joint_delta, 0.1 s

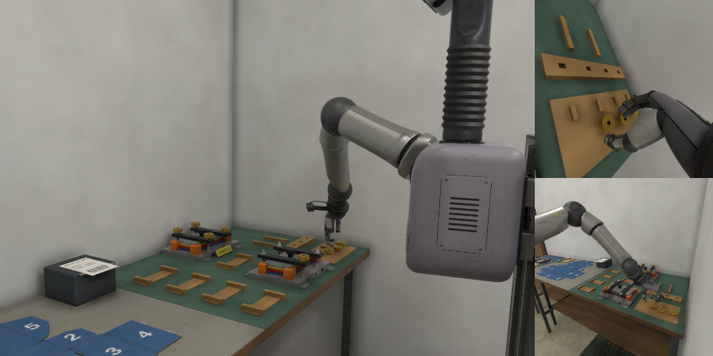R joints 119 22 -48 94 113 -10 -71, 367 -579 901, -1 0 -100, 28 -96 0, 42, tips 13 12 104, 20 67 105, 5 66 106, -8 34 55. Torso joints 809. Base. Camera 106 853 1307, 31 -94 -15, -95 -31 2

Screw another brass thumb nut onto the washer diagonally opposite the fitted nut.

R477488485500522461487501t500500500i500500500m500500500r500500500 B500500500
